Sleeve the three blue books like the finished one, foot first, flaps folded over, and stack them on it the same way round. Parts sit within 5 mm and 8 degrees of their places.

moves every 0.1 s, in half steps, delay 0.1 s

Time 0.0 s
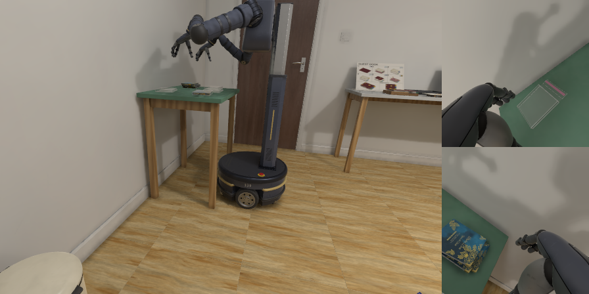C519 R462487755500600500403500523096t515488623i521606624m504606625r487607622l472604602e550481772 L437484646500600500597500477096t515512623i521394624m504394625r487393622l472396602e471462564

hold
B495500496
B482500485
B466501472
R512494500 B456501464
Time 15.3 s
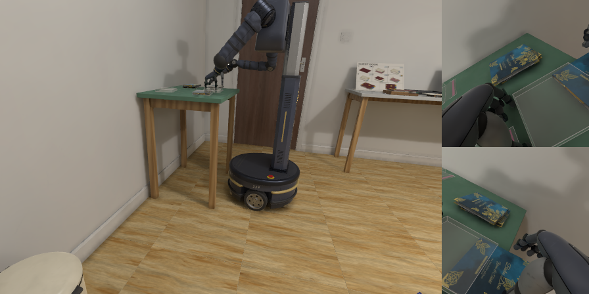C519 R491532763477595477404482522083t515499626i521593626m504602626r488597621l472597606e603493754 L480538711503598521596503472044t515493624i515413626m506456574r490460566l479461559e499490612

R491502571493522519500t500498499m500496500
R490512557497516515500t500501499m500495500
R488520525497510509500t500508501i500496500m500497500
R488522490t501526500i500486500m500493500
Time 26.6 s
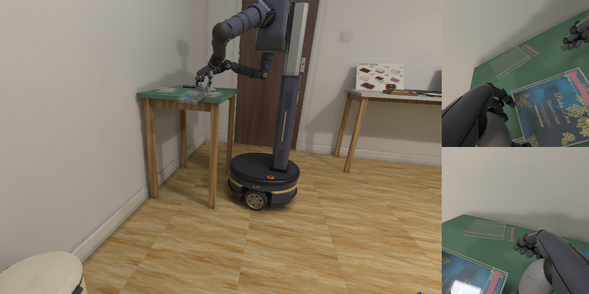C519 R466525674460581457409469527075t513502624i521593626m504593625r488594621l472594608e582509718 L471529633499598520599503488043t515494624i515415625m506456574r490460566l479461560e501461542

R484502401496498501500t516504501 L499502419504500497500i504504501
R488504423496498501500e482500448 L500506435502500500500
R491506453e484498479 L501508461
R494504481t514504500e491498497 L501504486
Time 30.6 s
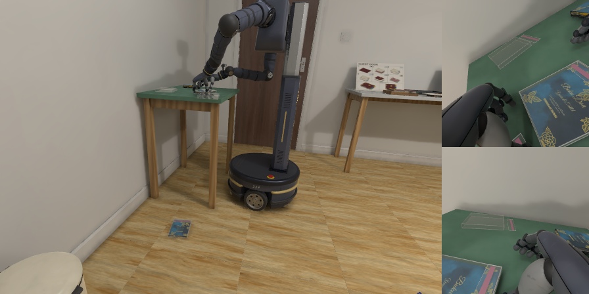C519 R469535671454580461414469540077t515501625i521593626m504593625r488594621l472594608e589511706 L467538621503598521596503473044t515494624i515412625m506456574r490460566l479461560e507455535

R504502499500502500500 L501504508500502500500
R506502497500504500500t499498500 L503504516500504500500t500500501
R504502489500506500500e507500482 L506506523500504500500
R501502484e501500486 L509506527500504500500
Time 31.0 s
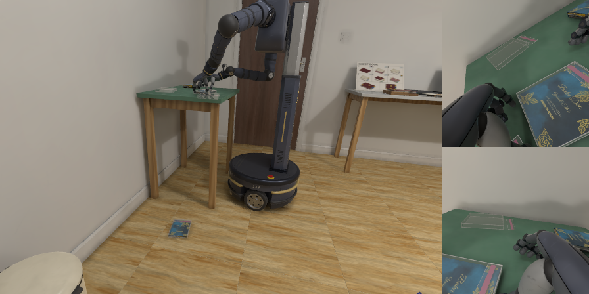C519 R470535670453580462414469542076t516501624i521593626m504593625r488594621l472594608e590511704 L468538624504598520596502471045t514495624i515412625m506456574r490460566l479461560e506456535

R499502482e497500492 L506504523
R497500484t500497500e494500499 L508500519
R496490489t503496500e494500499 L507490515t504498500i501501501
R497482492t506496500e496500499 L506480513t505498500i502502501
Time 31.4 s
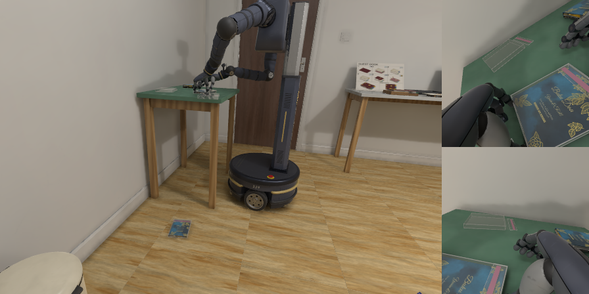C519 R470535668453580463415469542076t509502624i521593626m504593625r488594621l472594608e589511703 L469538626504598519595502470046t511495625i513411625m506456574r490460566l479461560e505458537

R499476492t510497501e494500503 L504474509t506498500
R501474492t513499501e493500507 L503476508t507498500i503502501
Rt515500501e496500503 Lt508498500
Rt517500501 L501494508t509497500i503502500
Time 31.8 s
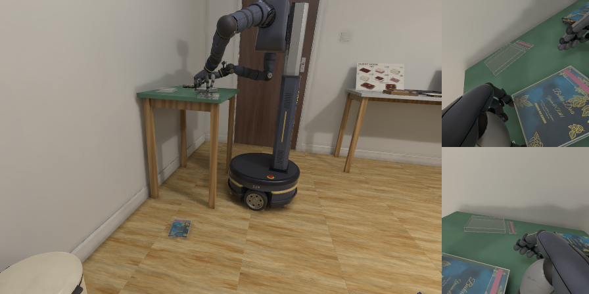C519 R470531668453581464415469542079t506498623i521593626m504593625r488594621l472594608e588511706 L469534627504598520595502470045t511494624i514412626m506456574r490460566l479461560e505456537

Rt518501501 Li503503500
Rt519501501 Lt509497500
R499494492t520501501
R495494493t521501501 L504498511t510497500
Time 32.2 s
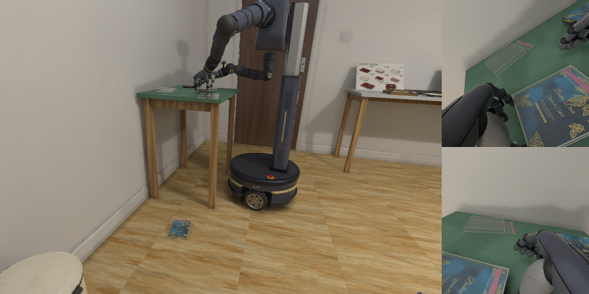C519 R470531668453581464414469542079t508499624i521593626m504593625r488594621l472594608e588511706 L469534627504598519595502470045t513494624i515412625m506456574r490460566l479461560e505456536

R485496497496500503500t521501501 L497498517504500499500t510497501i502503500
R474496503496498501500t522502500 L487498527504496499500
R456494514496496501500t523502500 L472496538502494500500t510496501
R443494521494494501500t523501500 L464496545502492500500t509495501i502503501
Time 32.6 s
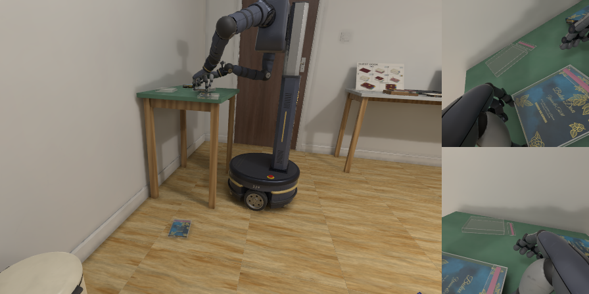C519 R465531671454581463413469539077t511501624i521593626m504593625r488594621l472594608e582510711 L465534629503598520596503473045t513495624i515412625m506456574r490460566l479461560e503458539

R433496524494490501500t524500500 L458498550502490500500e467526545
R431496525494490501500t524500499 L455498553504490499500e464524549
R431494525494490501500 L455496555504490499500t505496500i502505500e467524551
R431492523494490501500t524500499 L457496555504490499500t504488500i502513500m500500498r500500498l500500498e469524552
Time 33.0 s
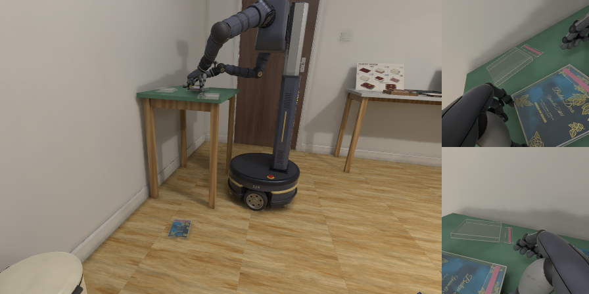C519 R453531678458581459410469532077t513501624i521593626m504593625r488594621l472594608e572507720 L455534636502598520598502480045t512494625i514412626m506456574r490460566l479461560e498461545

R431492523494492503500 L455496555502490502500t504478498i502523498m500500497r500500497l501500497
R433494522494492503500t523501499 L457496553502490502500t505475498i503525498m500500497r500500497
R438496519496492501500t523503499 L461498552504492499500t504490499i503511499m500500497r500500497l501499497
R446498516496494501500t523505499 L470504546504494499500t503509501i502496500m500500497r500500497
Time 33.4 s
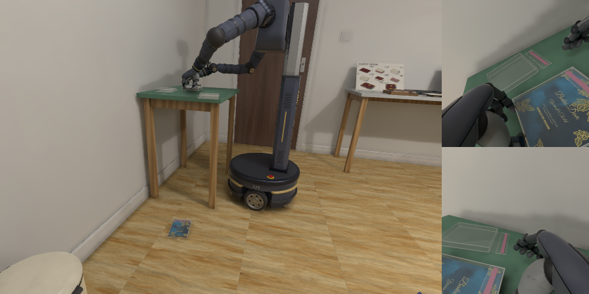C519 R439531686461581456408469524082t514496624i521593626m504593625r488594621l472594608e557499730 L445534644499598520599503489018t512474623i514426625m506456571r490460563l479461557e492466555

R463506507494498501500t523507499 L482510534502496500500t503519501i501488500m500500497r500500497l500500498
R478510500t521507499 L492514524r500499498l500499499
R489512496 L499514514m500500501r500499501l500500501
R497510494t516504500 L503512508m500500503r500500503l500500502
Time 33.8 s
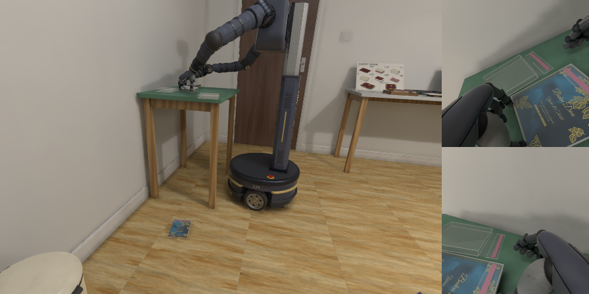C519 R433534691463581454407470521077t520501624i521593626m504593625r488594621l472594608e548492734 L440537648499598519600502493038t509489624i513415625m506456568r490459560l479460555e490469562

R500506498t514503500 L505508503
R499502504t511502500 L504504501m500500503r500500503l500501502
R497496509t510501500 L502500498
R500492512t508500500 L501498494
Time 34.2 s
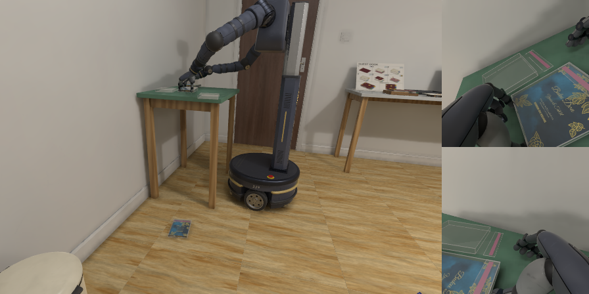C519 R433536693462580453407469522075t528503625i521593626m504593625r488594621l472594608e548492735 L440539647499598520600502492041t513492624i514414625m506456572r490459564l478461558e491469561

R500490512t504499500 L501496492
R500492510t499498500 L501494492l501500501
Rt488497500 Lt500501500i500499500m500500502r500500502l501500502
Rt486498500
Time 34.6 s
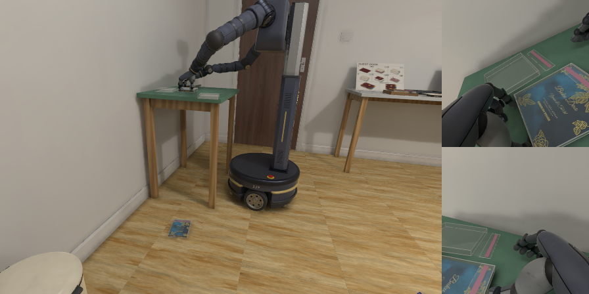C519 R433534694462580453408469523077t528501625i521593626m504593625r488594621l472594608e549491737 L440538645499598521600503492043t515493624i515414625m506456573r490459565l479461559e491469560

Rt487499500 Lr500501501l500500501
hold
R500496500 L500498500
R500490500e498492511 L500490500
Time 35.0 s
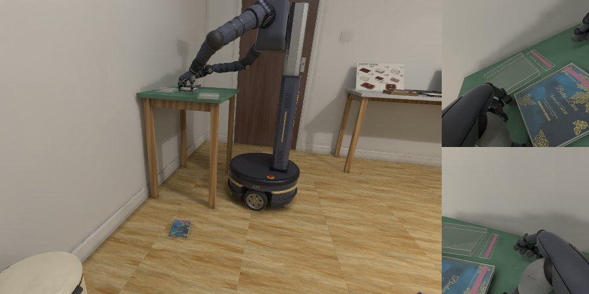C519 R433534694462580453408469523078t515500625i521593626m504593625r488594621l472594608e549491737 L440538645499598521600502492043t515493624i515413625m506456574r490460566l479461560e491469560

R503482504e501492514 L501480496
R508472509502500500500 L508472486
R519466517505502495500 L515472473e506476468
R534460528509504492500 L528478450e518470452
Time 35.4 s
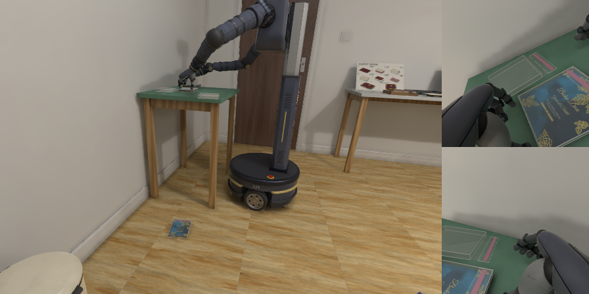C519 R434530696462581454407470523078t515500625i521593626m504593625r488594621l472594608e549490739 L441533643499598521600503492043t515493624i515413625m506456574r490460566l479461560e491467558

R546458540512504488500 L536488430e531468437
R552456550514504485500 L544496419502498500500e542464429
R556458551514506485500 L547500414
R558460552514506485500 L547502412
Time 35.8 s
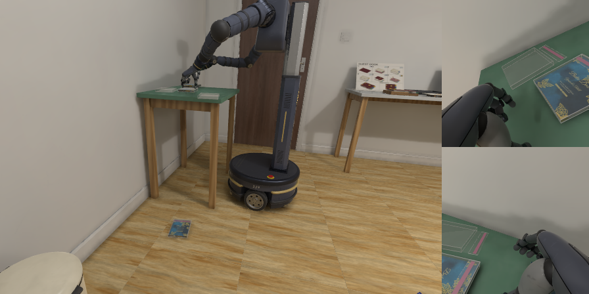C519 R444521705468587463406476524078t515500625i521593626m504593625r488594621l472594608e556488748 L449531628499598521600503493043t515493624i515413625m506456574r490460566l479461560e497460545

R558460552516506485500 L547500410
R557458555516506485500 L547500410
R557458555513506483500 L547500412
R556460553513506483500 L547502412
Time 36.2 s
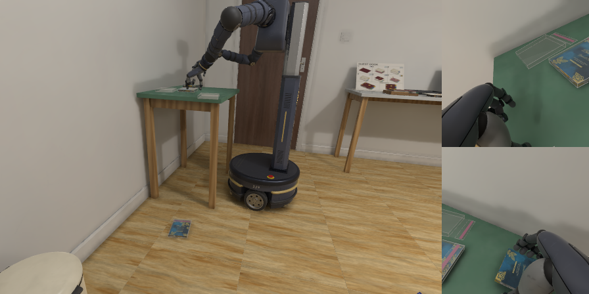C519 R459511719477594476405484527078t515500625i521593626m504593625r488594621l472594608e564482761 L461531606499598521600503493043t515493624i515413625m506456574r490460566l479461560e512446528

R556460553516506485500 L547502412
R557460555516506485500e522458543 L547500410500498500500
R557460555515506483500 L547500410
R557460555515506483500 L547500410
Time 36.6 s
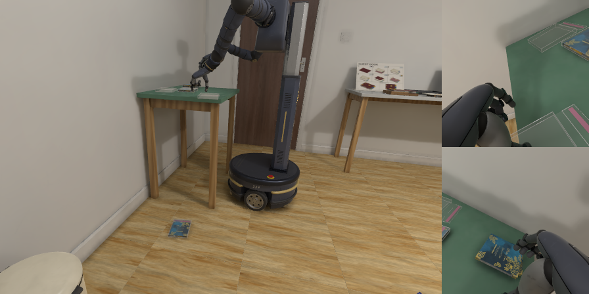C519 R470503729486598486405490530078t515500625i521593626m504593625r488594621l472594608e568476768 L470531589498598521600503494043t515493624i515413625m506456574r490460566l479461560e519435523

R556460553513506483500 L547502412
R552462550514504485500 L544508419
R544468543512504488500 L538514430
R532478531508504490500 L525516449
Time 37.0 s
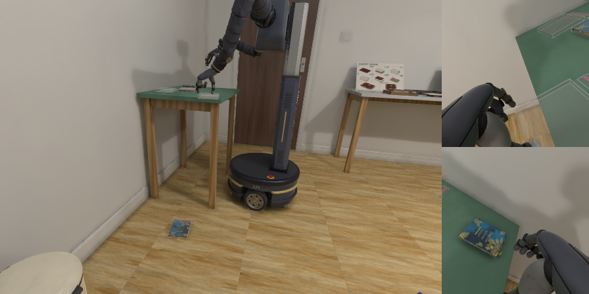C519 R482495740496600497406497533078t515500625i521593626m504593625r488594621l472594608e574467775 L480532571498598521600503494043t515493624i515413625m506456574r490460566l479461560e526421520

R520486519505502493500 L515514469
R508494509 L508508486
hold
hold
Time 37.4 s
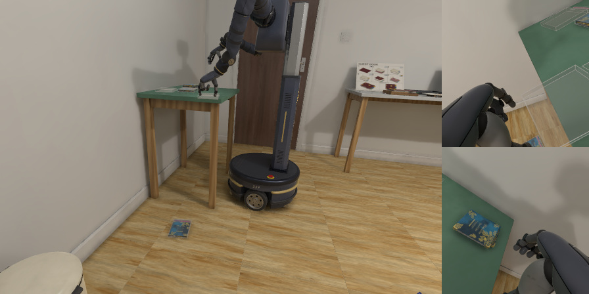C519 R486493744500600500406500535078t515500625i521593626m504593625r488594621l472594608e576464777 L483535565499598522600503494043t515493624i515413625m506456574r490460566l479461560e528420520

L498506502
L499512504498498498500
L499516508
L501518514
L502512522
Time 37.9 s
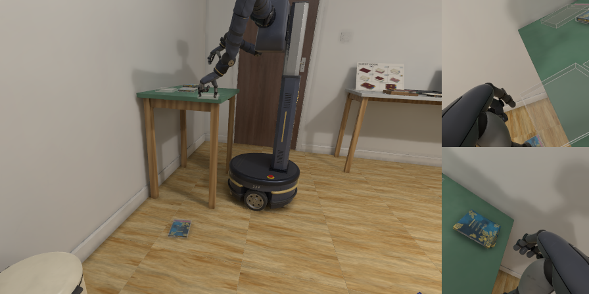C519 R486493744500600500406500535078t515500625i521593626m504593625r488594621l472594608e576464777 L482537566499598521600502495043t515493624i515413625m506456574r490460566l479461560e527422520

L501506530
L501502540500502500500
L500500547
L500500557
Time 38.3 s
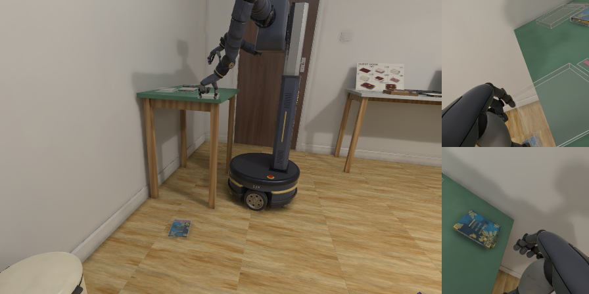C519 R486493744500600500406500535078t515500625i521593626m504593625r488594621l472594608e576464777 L483539572499598520600502494043t515493624i515413625m506456574r490460566l479461560e525426520

L502500565500502500500
L503500575
L503500585500502500500
L503500593500502502500
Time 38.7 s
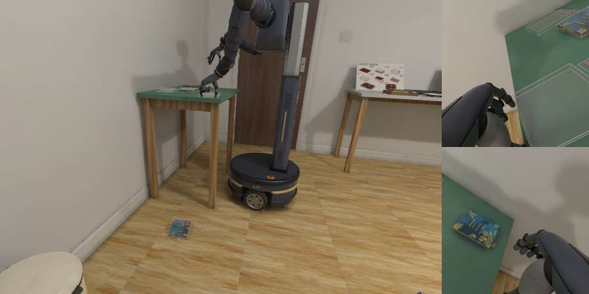C519 R486493744500600500406500535078t515500625i521593626m504593625r488594621l472594608e576464777 L483539586500598520600502493044t514494624i515413625m506456574r490460566l479461560e521433522

L504502599500502502500t501500501e461568530
L504502599500504500500
L504500601t501500500
L508502600500502500500
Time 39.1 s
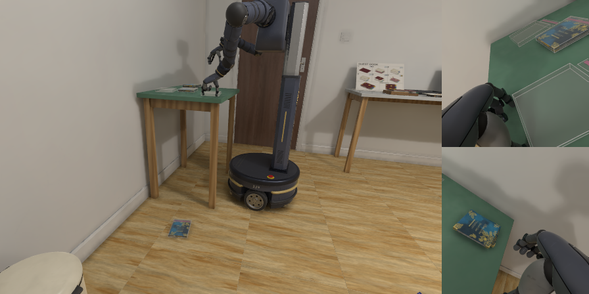C519 R486493744500600500406500535078t515500625i521593626m504593625r488594621l472594608e576464777 L484539609500598520600502490045t513495624i515413625m506456574r490460566l479461560e511451530

L506502603500502500500
L506502601500502500500t502499500e458572569
L507502596500502502500t502499500e460566572
L509502592500502502500e469562573
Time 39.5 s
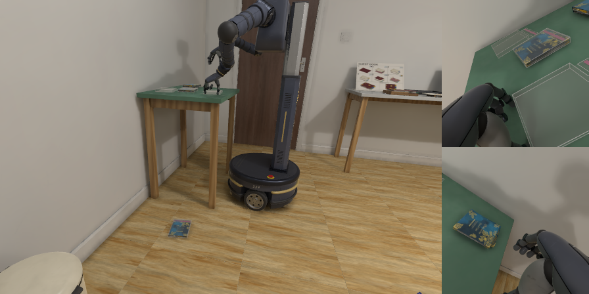C519 R486493744500600500406500535078t515500625i521593626m504593625r488594621l472594608e576464777 L485539631501598520599502489044t515494624i515413625m506456574r490460566l479461560e503467544

L508502586500502500500e474554572
L505502574e479544565
L505502562e484534556
L505502550500502502500t502499501
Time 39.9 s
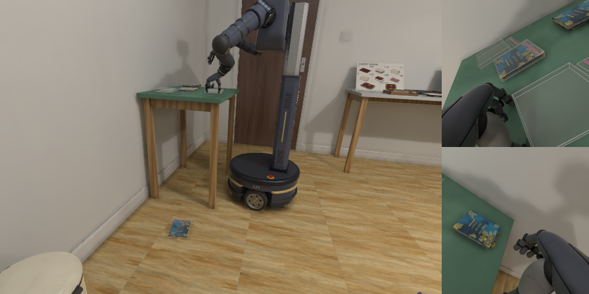C519 R486493744500600500406500535078t515500625i521593626m504593625r488594621l472594608e576464777 L487539647501598520599502487044t515494624i515413625m506456574r490460566l479461560e499475556

L503498538
L501490518
L498476502t500499500
L490456490500502500500t499500499
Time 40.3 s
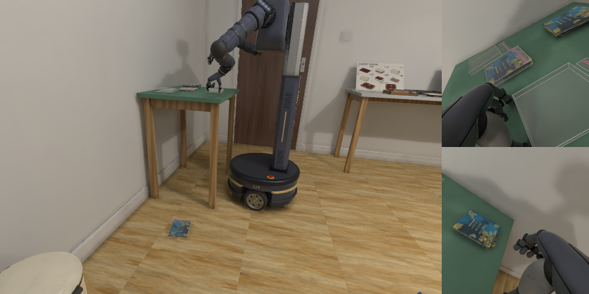C519 R486493744500600500406500535078t515500625i521593626m504593625r488594621l472594608e576464777 L488537655501598520599502486043t516493625i515413625m506456574r490460566l479461560e497478563

L478440482498504500500
L462430479494506501500t499501500e473448476
L445424477490508502500
L433422478488512500500
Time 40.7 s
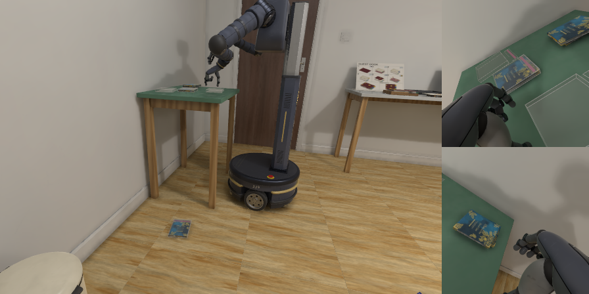C519 R486493744500600500406500535078t515500625i521593626m504593625r488594621l472594608e576464777 L483526652501598518599502484043t516493624i515413625m506456574r490460566l479461560e494472559

L429422476488512500500
L426422475488512502500
L429424476488512502500
L431426478488512500500e485442486
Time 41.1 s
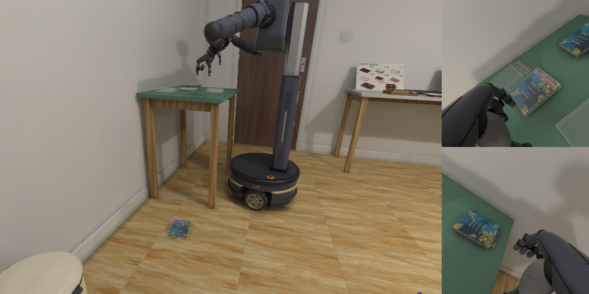C519 R486493744500600500406500535078t515500625i521593626m504593625r488594621l472594608e576464777 L468509647501600509597502475044t515494625i515413625m506456574r490460566l479461560e489458554

L436432481488512500500e486446490
L450448485490510502500
L470466489494506501500
L485482495
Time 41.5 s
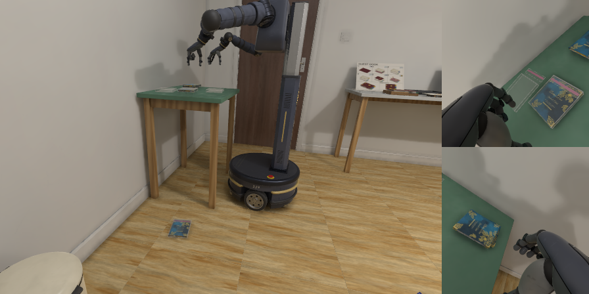C519 R486493744500600500406500535078t515500625i521593626m504593625r488594621l472594608e576464777 L454494642501600500594499466044t515494625i515413625m506456574r490460566l479461560e486447552

hold
hold
hold
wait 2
B500500503
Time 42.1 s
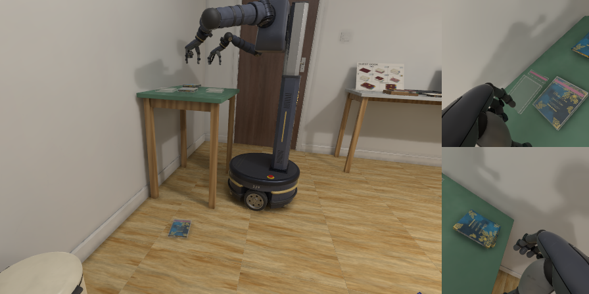C519 R486493744500600500406500535078t515500625i521593626m504593625r488594621l472594608e576464777 L453493641500600500594499466044t515494625i515413625m506456574r490460566l479461560e486446552

B500500508
B500500514
L500500498 B500500520
B500500526
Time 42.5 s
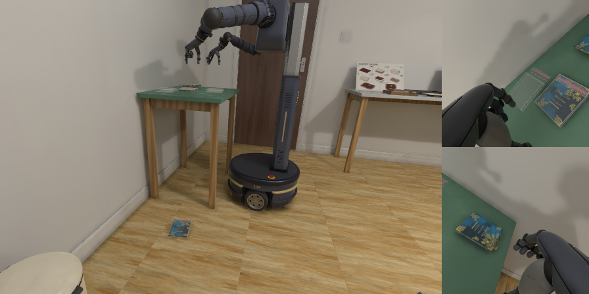C519 R483493741500600500405500532078t515500625i521593626m504593625r488594621l472594608e574464777 L453493638500600500595499469044t515494625i515413625m506456574r490460566l479461560e488446550

R500500498 B500500531
L502500498 B500500536
B500500542
R500498498 L500500498 B500500547
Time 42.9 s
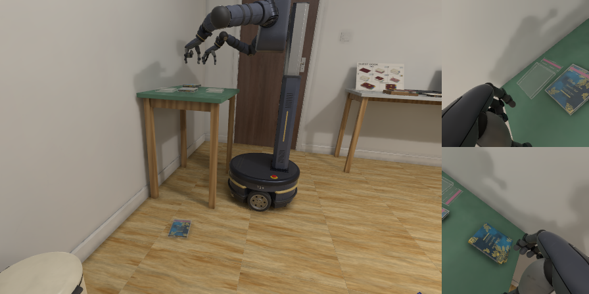C519 R474493730500600500403500522078t515500625i521593626m504593625r488594621l472594608e562464775 L455493624500600500598499478044t515494625i515413625m506456574r490460566l479461560e497446541

B500500551
L500500498 B501500555
B501500560
B500500565
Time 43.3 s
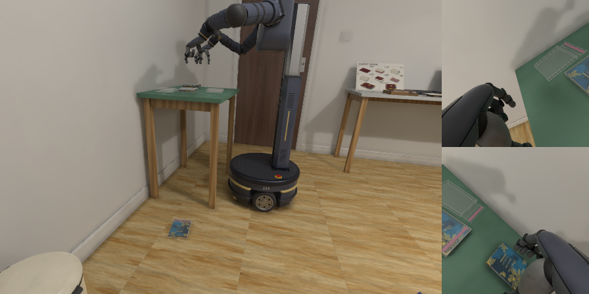C519 R462493711500600500400500507078t515500625i521593626m504593625r488594621l472594608e542464769 L459493603500600500600500494044t515494625i515413625m506456574r490460566l479461560e514446529

R500500498 B500500568
B500500571
B501500574
L502500500 B501500577
